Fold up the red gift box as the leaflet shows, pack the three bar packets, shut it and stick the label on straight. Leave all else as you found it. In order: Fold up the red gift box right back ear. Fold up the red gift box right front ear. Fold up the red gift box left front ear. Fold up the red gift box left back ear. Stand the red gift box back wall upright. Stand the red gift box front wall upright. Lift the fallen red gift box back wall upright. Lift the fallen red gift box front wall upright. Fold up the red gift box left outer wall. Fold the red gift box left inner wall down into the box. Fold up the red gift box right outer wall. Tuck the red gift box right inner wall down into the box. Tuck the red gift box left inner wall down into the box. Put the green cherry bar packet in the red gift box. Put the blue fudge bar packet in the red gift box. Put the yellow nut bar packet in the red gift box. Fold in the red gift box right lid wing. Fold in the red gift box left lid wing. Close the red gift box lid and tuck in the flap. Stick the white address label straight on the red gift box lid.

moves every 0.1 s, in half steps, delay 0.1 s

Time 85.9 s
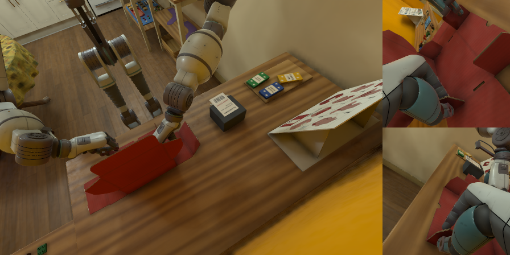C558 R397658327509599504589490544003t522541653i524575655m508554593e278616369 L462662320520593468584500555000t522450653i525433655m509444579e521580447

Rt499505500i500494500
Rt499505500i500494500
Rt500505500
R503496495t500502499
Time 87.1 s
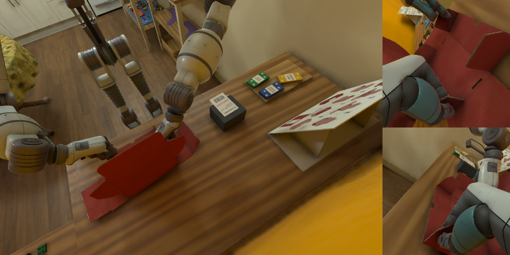C558 R401653318508600504589491544000t522545653i525564654m508554586e285616363 L463661320521592468583500555000t523452654i525434654m509444579e521579447

R528506467497500505500m500500496
R528508471497500505500
R527512474497500503500m500501497 Li502512495
R523512476497500503500
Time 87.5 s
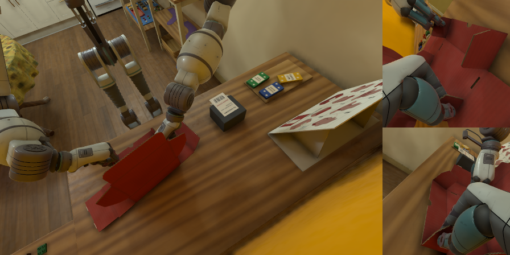C558 R405654312503600502589497544000t523545654i527563654m509554581e291615357 L463662320521592468583500555000t525453654i525435654m509444579e521579447

R520514481498502502500
R517516486498502500500i501487495m500501499
R511524493 Lt502479492
R508526498
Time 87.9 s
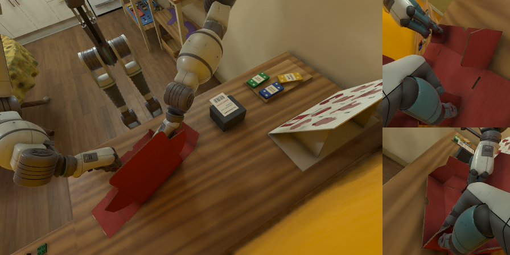C558 R408656308499600500590501544000t520544653i526563654m509555579e295614355 L463662320521592468583500555000t528453654i525434654m509444579e520579447

R506522501i502485494
R508516498
Lt500479492
hold
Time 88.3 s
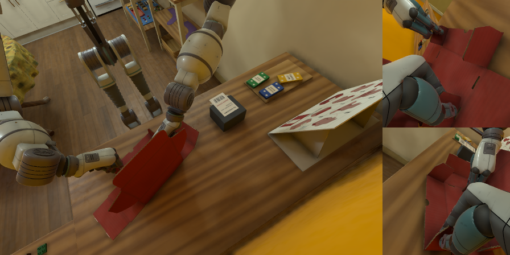C558 R408657308499600499590501544000t518544653i526561654m508556579e295615355 L463662321521592468583500555000t528453654i525434654m509444579e520579447

R506514499
R502512508 Lt499479492
R496510519
R490506529
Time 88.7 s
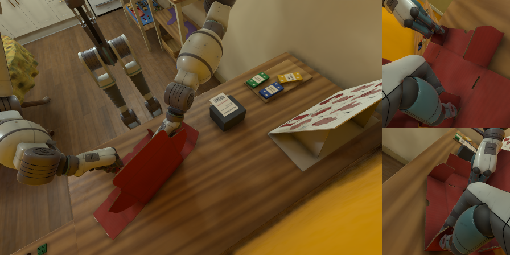C558 R407658309499600498590501544000t516544653i526561654m508556579e294615356 L463662320521593469583500555000t528453654i525434654m509444579e521579447

R489500535
R488500538 Lt498479493
R487498534
R485500534
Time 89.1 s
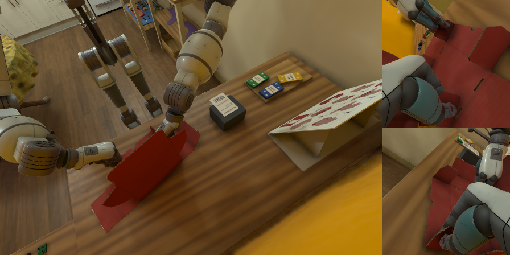C558 R404658315500600499590501544000t517545653i526561654m508556579e290615359 L463662320521593469583500555000t527452654i525433654m509444579e521580447

R487500534 Lt497480492i503515494
R487502534
R487502532e482506520
R487502532t506520493i503485493 L500516500
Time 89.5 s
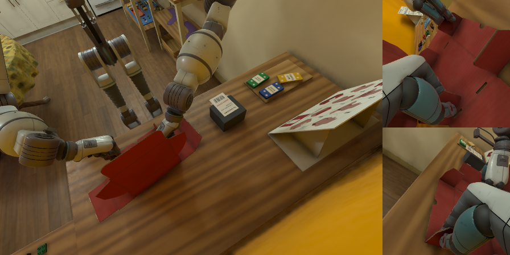C558 R402657322500600499590500544000t518545653i525562654m508556579e285616362 L462662321521593469583500555000t527451653i525432654m509444579e520580447

R487502532 L500522500t496482493i502516494
R492500520 L500526500
L502532500
L502538500t498483493i503518493
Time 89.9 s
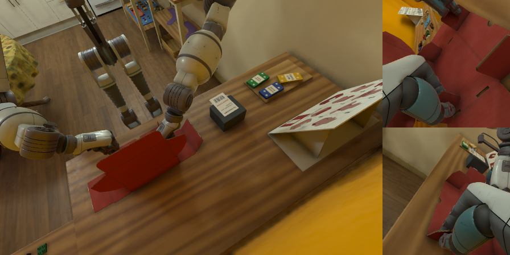C558 R400657327501600499590500544000t519545653i527562654m508556579e281616366 L462663320520593468583501555000t525449653i525432655m509443578e520580447

L504544501
Rt504520493 L504548501
R500502498500498502500 L504552501
L504552501
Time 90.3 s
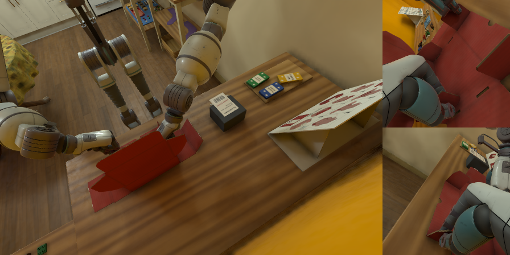C558 R399657327501600500590499544000t519545653i527562654m508556579e281616366 L461663320520593468583501555000t525451653i525433654m509443576e520581447

hold
R503498495 L507552503
hold
hold
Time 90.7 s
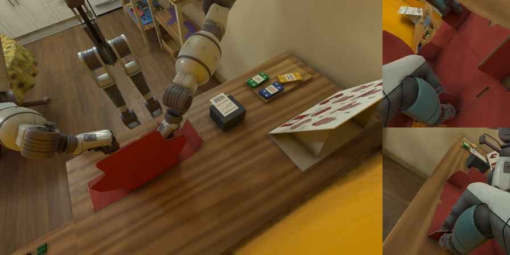C558 R399658328500600500590500544000t519545653i527562654m508556579e281616366 L461663320520593469583500555000t525452653i525435654m508443575e519581446

hold
R507488486506498490500 L507548503
R510480479510496481500 L507546503
R515476474509496484500
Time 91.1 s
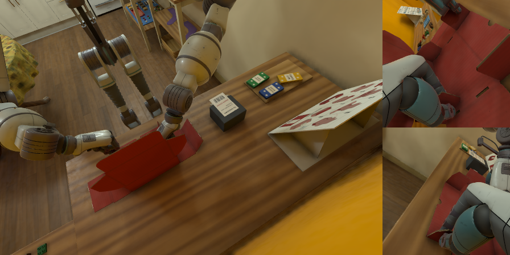C558 R400657327504600502589495544000t519545653i527562654m508556579e281617366 L461663320521593469583500555000t525452653i525435654m508443575e520581446

R520478471
R525482466t502520493i502484493
R525486466498500502500 L505544503
R525492466497500505500
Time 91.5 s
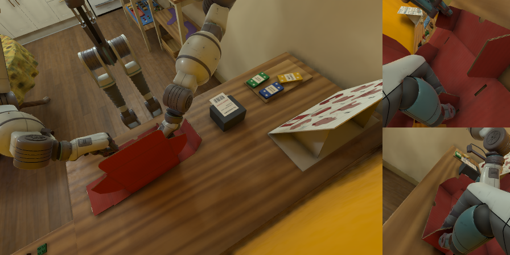C558 R403653322509599505588490545000t520545653i528562654m508556579e284617364 L462663320521593468583500555000t525452653i525434654m509444575e520581447

R527496465497500505500 L504544501
R529502465497500505500
R527506465497500507500
R526512468497500507500
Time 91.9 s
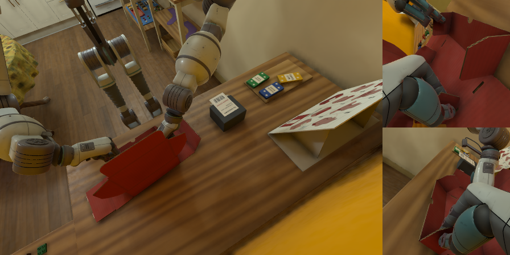C558 R407652316505600503589494545000t520545653i528562654m508556579e289616359 L461664320521592468583500555000t524453653i525435654m509443575e520581447

R524514468497500505500
R523518474497500505500
R520520477
R515520482498500502500
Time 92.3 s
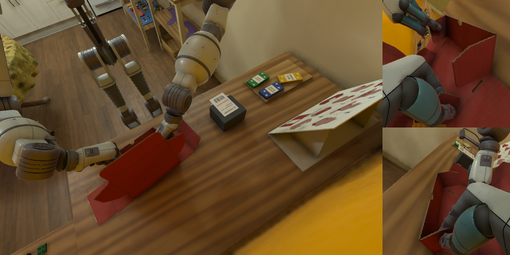C558 R410653312501600500589499545000t518547653i528562654m508556579e295615355 L462664320522592468583499555000t524453653i525435654m509443575e519581446

Rt505517495
hold
hold
R505510485500496500500
R507508476500492500500
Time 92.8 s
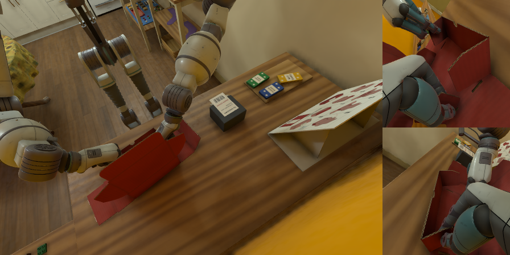C558 R411654311500600500589500545000t517548652i528562654m508556579e297615354 L462664320522592468583499555000t524453653i525435654m509443575e519581446

R508508470502490500500
R506510470502490500500
R506512470500490500500
R508516472500490500500
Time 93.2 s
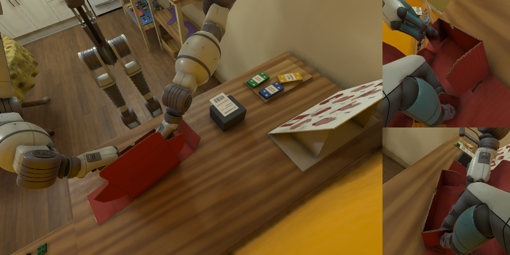C558 R412654307501600500586499551000t518547653i528562654m508556579e300613351 L462664320522592468583499555000t524453653i525435654m509443575e520581446

R510518473500490502500t506517494
R512520473500490502500
R513524475
R512524479500496500500
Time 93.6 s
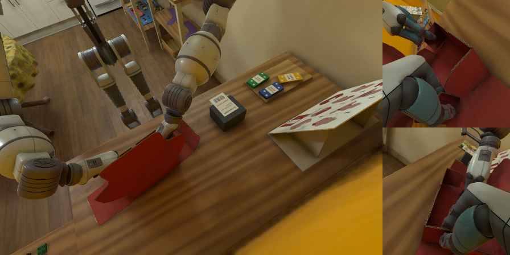C558 R413655303500600500583500556000t519546653i528562654m508556579e304612348 L462664320522592468583499555000t524453653i525435654m509443575e519581446

R509520484
R504514491
hold
hold
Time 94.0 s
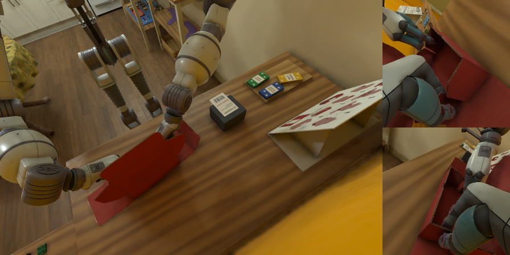C558 R414657301500600500582500557000t520546653i528562654m508556579e307612347 L462664320522592468583499555000t524453653i525435654m509443575e519581446

hold
R501508494 L505530503
R499506496 L501520506
R488504509 L489518517501496504500
R472506523 L476518530500492502500
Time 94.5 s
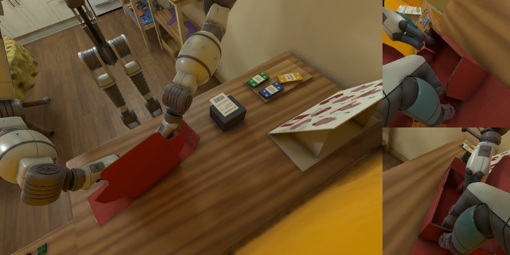C558 R414657300500600500582500557000t520546653i528562654m508556579e306612347 L462663321522593469583499555000t524453653i525434654m509443576e520581447

R458508534 L464518543500490502500
R455512539 L459518548500490502500
R455514539 L461518546500488502500
R457514536e456508530 L463518543500488502500
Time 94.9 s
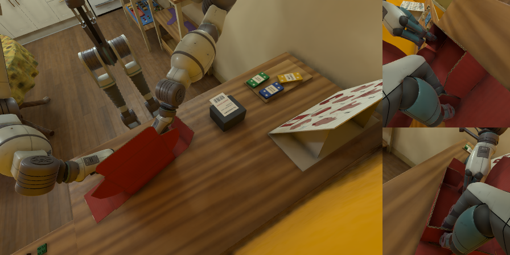C558 R408656307501600500582500557000t519547653i528562654m508556579e298612350 L456663328523592470579500561000t523452653i525434654m509443576e519585452

R459516536 L464518543500488502500
R461516535 L466518540502490502500
R471516525 L478518530502492502500
hold
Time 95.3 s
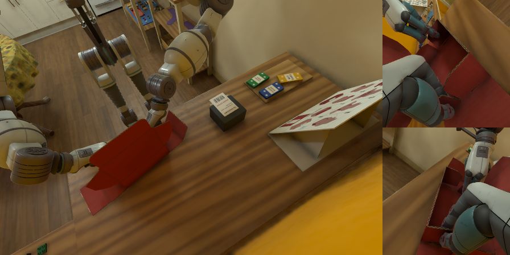C558 R401656313501600500582499557000t519547653i528562654m508556579e290613355 L449664335525592472574500567000t522452653i525434654m509443576e516591459

hold
Lt502480493
hold
hold
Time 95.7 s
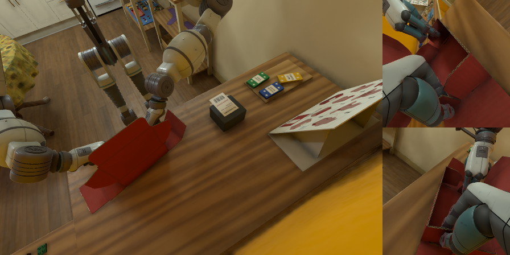C558 R400656314501600500582499557000t519547653i528562654m508556579e288613356 L448664336526592472574500568000t522452653i525434654m509443576e516592460

hold
Le482528518
Rt507516495 Le466550530
Le457560536
Le454560533
